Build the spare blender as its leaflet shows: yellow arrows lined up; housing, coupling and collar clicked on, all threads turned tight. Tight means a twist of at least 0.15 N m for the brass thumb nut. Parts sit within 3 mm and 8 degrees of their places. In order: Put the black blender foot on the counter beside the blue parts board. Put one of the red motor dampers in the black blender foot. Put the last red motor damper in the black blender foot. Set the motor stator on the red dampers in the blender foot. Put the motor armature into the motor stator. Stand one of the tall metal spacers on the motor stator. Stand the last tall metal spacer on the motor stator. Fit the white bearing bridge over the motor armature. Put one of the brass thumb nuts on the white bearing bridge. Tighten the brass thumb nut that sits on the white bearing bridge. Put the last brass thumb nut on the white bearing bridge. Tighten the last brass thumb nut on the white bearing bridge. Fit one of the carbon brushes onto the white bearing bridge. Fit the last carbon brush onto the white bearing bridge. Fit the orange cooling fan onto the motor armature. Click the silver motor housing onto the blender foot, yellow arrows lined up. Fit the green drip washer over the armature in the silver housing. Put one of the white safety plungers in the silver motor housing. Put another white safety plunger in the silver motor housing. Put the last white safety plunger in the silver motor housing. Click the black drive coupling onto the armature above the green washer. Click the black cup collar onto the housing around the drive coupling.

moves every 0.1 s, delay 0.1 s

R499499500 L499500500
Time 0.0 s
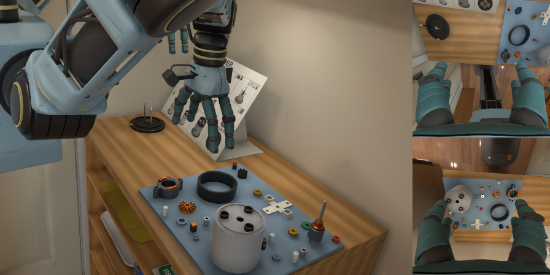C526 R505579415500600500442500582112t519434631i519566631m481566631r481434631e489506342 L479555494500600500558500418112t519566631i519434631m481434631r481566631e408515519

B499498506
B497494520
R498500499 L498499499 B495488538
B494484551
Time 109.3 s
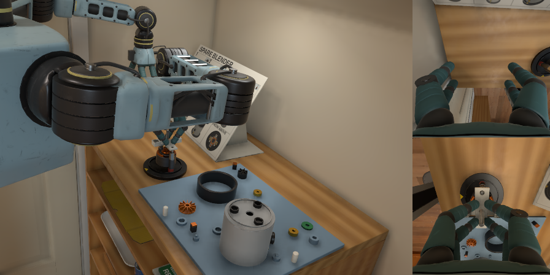C526 R484621486499600500584501554007t518490630i519513630m481512630r481488629e515562416 L458606548500600499552499414091t518553631i519446631m481447631r481553631e387542517

hold
hold
hold
Rr500510496
R500498499t500501499i500496498m500495497r500503498
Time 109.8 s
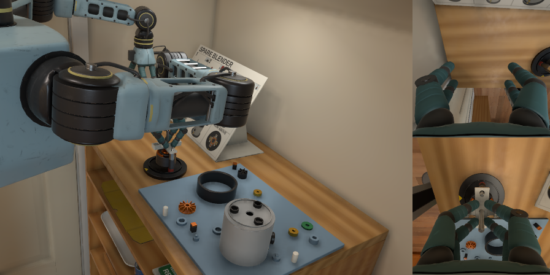C526 R484623486499600500584501554007t518490630i519513630m481512630r481488629e515562416 L458606548500600499552499414091t518553631i519446631m481447631r481553631e387542517

R500495499t500487501i500510501m500510501r500489501
R500489499t500478501i500519502m500520501r500480502
R500479499t500479501i500520502m500522502r500479502
R500468498i500514501
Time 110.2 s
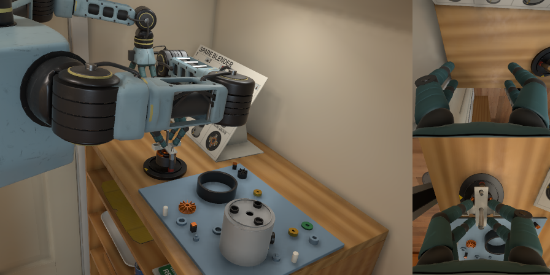C526 R484620487499600500584501554039t518471631i519526631m481526631r481474631e515561416 L458606548500600499552499414091t518553631i519446631m481447631r481553631e387542517

R502463497r500493500
R506464495500501500500m500503500
R514473490500503500500
R524485485500506500500
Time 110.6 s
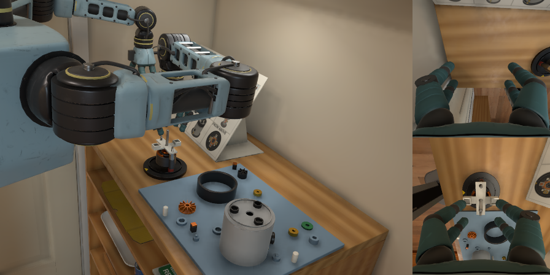C526 R486610486499600500584501554050t518467631i519533631m481533631r481467631e516557416 L457606548500600499552499414091t518553631i519446631m481447631r481553631e387542517

R536498478499510500500
R547509473499514500500
R554516468500517500500
R558520466500520500500
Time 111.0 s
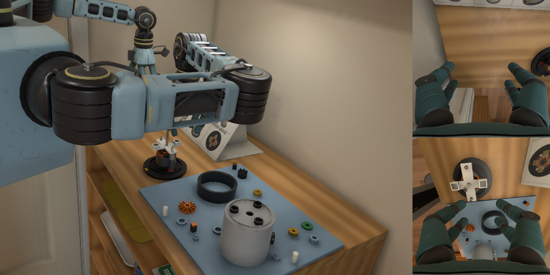C526 R498610480499600500590501544050t518467631i519533631m481533631r481467631e521556408 L457606548500600499552499414091t518553631i519446631m481447631r481553631e387542517

R559522465500522499500
R558523465500524499500
R558524465500524499500
R558523466500524499500
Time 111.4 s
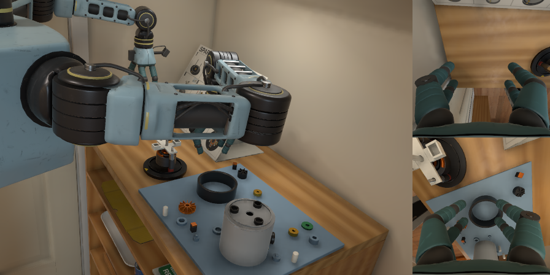C526 R520618469499600501599501517050t518467631i519533631m481533631r481467631e528560392 L458606548500600500552499414091t518553631i519446631m481447631r481553631e387542517

R558524466499523499500
R557524467499521499500
R552525469500518499500
R544524473500514499500
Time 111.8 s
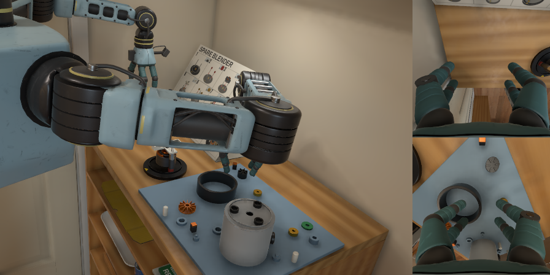C526 R537625460499600500600501495050t518467631i519533631m481533631r481467631e529562385 L458606548500600500552499414091t518553631i519446631m481447631r481553631e387542517

R532524480500509499500
R521521487500506499500
R510515493
hold
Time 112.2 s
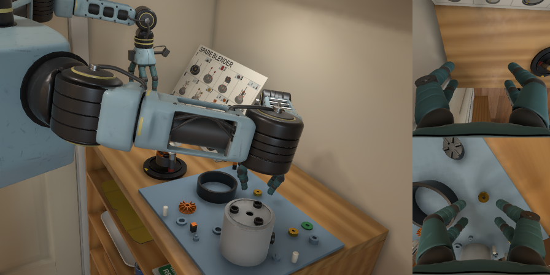C526 R548633454500600500599500484050t518467631i519533631m481533631r481467631e529565381 L458606548500600500552500414091t518553631i519446631m481447631r481553631e387542517

hold
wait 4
R498499500
hold
hold
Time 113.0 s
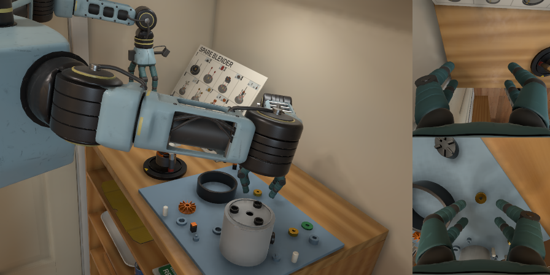C526 R548634454500600500599500483050t518467631i519533631m481533631r481467631e529565380 L458606548500600500552500414091t518553631i519446631m481447631r481553631e387542517

hold
R499507500t500505500i500495500m500495500r500505500
R499515500
R499518500t500505500i500495500m500495500r500505500
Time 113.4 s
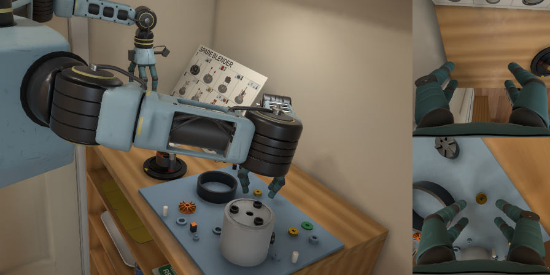C526 R548635454500600500599500483046t518469631i519531631m481532631r481468631e529565381 L458606548500600500552500414091t518553631i519446631m481447631r481553631e387542517

R499515500t500505500i500495500m500495500r500505500
R499509499t500505500i500495500m500495500r500505500
Rt500505500i500495500m500494500r500505500
Rt500505500i500494500m500494500r500505500
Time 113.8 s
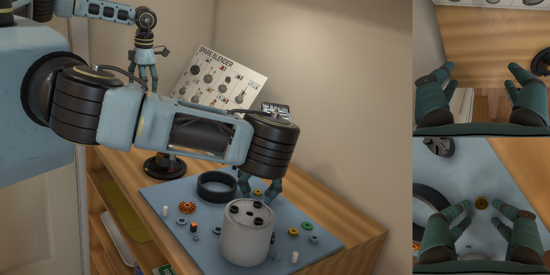C526 R548640454500600500599500483033t518476631i519525631m481525631r481475631e529568382 L458606548500600500552500414091t518553631i519446631m481447631r481553631e387542517

Rt500505500i500495500m500494500r500505500
Rt500505500i500495500m500494500r500505500
Rt500505500i500495500m500494500r500505500
Rt500505500i500495500m500494500r500505500
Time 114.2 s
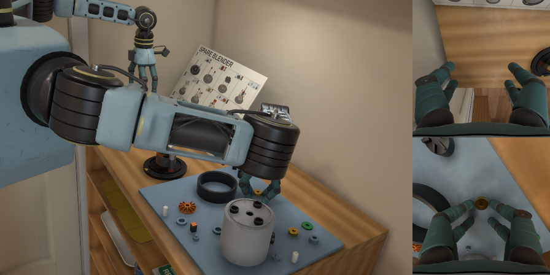C526 R548640454500600500599500483021t518482631i519519631m481518631r481480631e529568382 L458606548500600500552500414091t518553631i519446631m481447631r481553631e387542517

Rt500505500i500494500m500494500r500505500
Rt500499500i500499500m500494500r500505500
Rt500499500m500494500r500505500
Rm500494500r500505500
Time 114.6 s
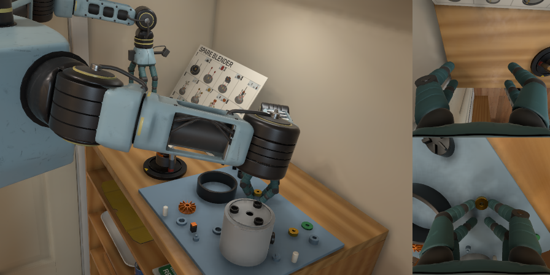C526 R548640454500600500599500483020t518482631i519518632m481512631r481486631e529568381 L458606548500600500552500414091t518553631i519446631m481447631r481553631e387542517

Rm500494500r500505500
Rm500494500r500505500
Rr500505500
Rr500505500
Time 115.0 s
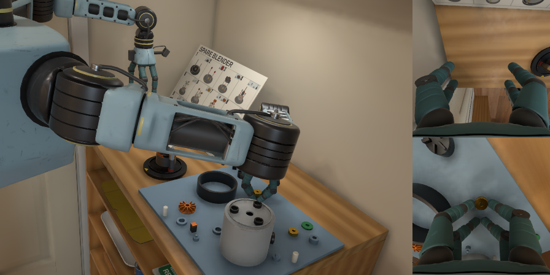C526 R548640454500600500599500483020t518482631i519518632m481505632r481491631e529568381 L458606548500600500552500414091t518553631i519446631m481447631r481553631e387542517

Rt500502499i500497499m500498499r500501499
Rt500506498i500490497m500492496r500507497
Rt500510496i500484494m500486492r500513493
Rt500511496i500482493m500483491r500516492
hold
